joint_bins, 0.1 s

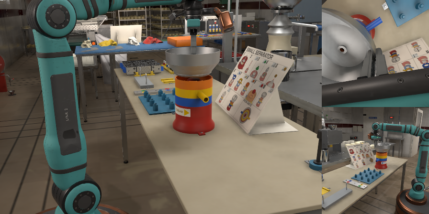R joints -1 -6 93 -2 94 41, 591 0 273, -3 -4 -100, 64 77 -4, 5. Camera -234 -986 445, 53 79 -30, 83 -56 -3

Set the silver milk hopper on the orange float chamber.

128 129 129 127 128 128 0
